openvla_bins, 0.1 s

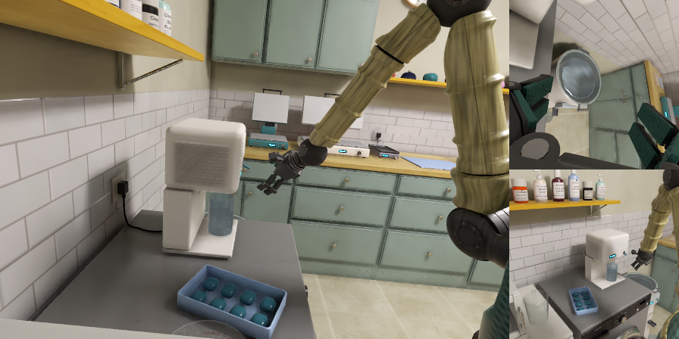R 48 27 1069, -54 34 77, 34 -74 57, 112. Camera 489, 10 -96 -27

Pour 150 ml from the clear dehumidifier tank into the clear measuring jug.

123 139 123 123 119 137 255
